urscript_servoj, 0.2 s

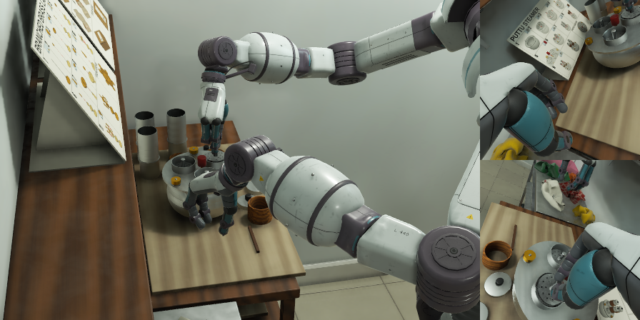R joints 62 30 -43 89 79 -81 -43, 713 -74 186, -1 1 -100, 12 99 0, 0, tips 21 43 153, 24 70 156, 9 55 81. L joints 54 63 -44 111 65 -61 11, 660 304 205, 0 0 -100, -87 49 0, 33, tips 22 -31 153, 34 -84 155, 9 -84 154. Torso joints 539. Base. Camera 452 1608 1174, 10 -85 -52, -99 -12 1
servoj([1.0868, 0.5272, -0.7532, 1.5508, 1.3760, -1.4167, -0.7526]) # right
rq_move(255) # right
set_thumb([0.021, 0.043, 0.153]) # right
set_index([0.024, 0.070, 0.156]) # right
set_middle([0.009, 0.055, 0.081]) # right
servoj([0.9403, 1.0955, -0.7666, 1.9393, 1.1264, -1.0581, 0.1842]) # left
rq_move(185) # left
set_thumb([0.022, -0.031, 0.153]) # left
set_index([0.034, -0.084, 0.155]) # left
set_middle([0.009, -0.084, 0.154]) # left
set_torso([0.539])
set_base([0.000, 0.000, 0.0000])

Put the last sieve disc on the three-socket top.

servoj([1.0759, 0.5261, -0.7562, 1.5443, 1.3701, -1.4049, -0.7640]) # right
set_thumb([0.022, 0.051, 0.151]) # right
set_index([0.025, 0.062, 0.153]) # right
set_index([0.034, -0.085, 0.155]) # left
set_middle([0.009, -0.084, 0.155]) # left
set_base([0.000, 0.000, -0.0002])
